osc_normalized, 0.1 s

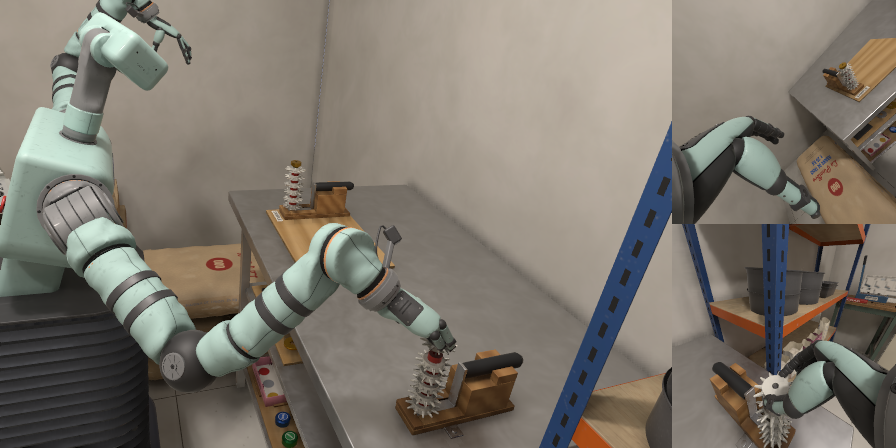R 594 -608 165, 64 16 -75, 24 -97 0, 17, tips 13 19 104, 12 59 105, 5 37 56. L 330 453 374, 0 0 -100, -100 0 0, 81, tips 13 10 103, 18 -89 104, 3 -89 105. Base. Camera 175 -1086 619, 39 82 -43, 92 -38 11

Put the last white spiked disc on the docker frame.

[0.001, 0.001, -0.022, 0.000, 0.000, 0.000, 0.95, 0.000, 0.000, 0.000, 0.000, 0.000, 0.000, 0.000, 0.000, 0.000, 0.000, 0.000, 0.000, 0.000, 0.000, 0.000, -1.00, 0.000, 0.000, 0.000, 0.000, 0.000, 0.000, 0.000, 0.000, 0.000, 0.000, 0.000, 0.000]
